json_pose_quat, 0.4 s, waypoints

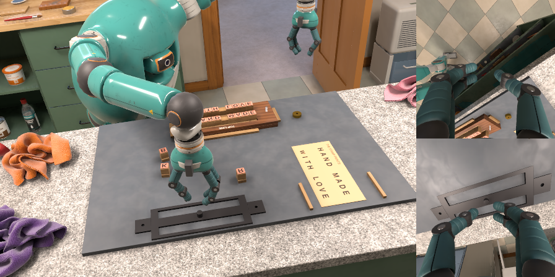R 645 -432 944, -1 0 -100, 86 51 -1, 26, tips 0 -22 145, 12 21 146, -12 21 147. L 535 327 964, 1 0 -100, 100 -2 1, 30, tips 0 24 146, 12 -23 147, -12 -23 147. Base. Camera 1116 -920 1605, -52 61 -60, 80 60 -9
{"right": {"position": [0.645, -0.432, 0.944], "rotation": [0.005, -0.493, -0.870, 0.002], "gripper": 0.026, "thumb": [0.000, -0.022, 0.145], "index": [0.012, 0.021, 0.146], "middle": [-0.012, 0.021, 0.147]}, "left": {"position": [0.535, 0.327, 0.964], "rotation": [0.004, 0.713, 0.701, 0.003], "gripper": 0.030, "thumb": [0.000, 0.024, 0.146], "index": [0.012, -0.023, 0.147], "middle": [-0.012, -0.023, 0.147]}, "base": [0.000, 0.000, 0.000]}

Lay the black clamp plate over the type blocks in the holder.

{"right": {"position": [0.646, -0.434, 0.939], "rotation": [0.003, -0.496, -0.869, 0.005], "gripper": 0.025, "middle": [-0.012, 0.020, 0.146]}, "left": {"position": [0.534, 0.327, 0.964], "gripper": 0.031, "middle": [-0.012, -0.022, 0.147]}}
